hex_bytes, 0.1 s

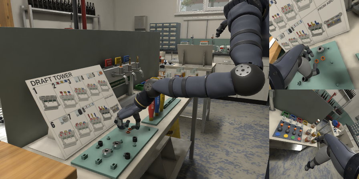R 632 7 1470, 0 100 0, -65 0 76, 96, tips 15 -12 123, 21 106 124, 4 106 125, -13 107 122, -28 104 102. L -30 389 786, 1 100 6, 99 0 -15, 14, tips 17 -26 107, 17 -68 108, 6 -44 74, -10 -40 66, -21 -39 60. Base. Camera 1233, 0 26 97, 100 0 0

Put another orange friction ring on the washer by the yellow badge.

8008008008008008000008008008008008008008008008008008008008008008008007FE839800800800D9F800800800800800800800800800800800800800800800800800800
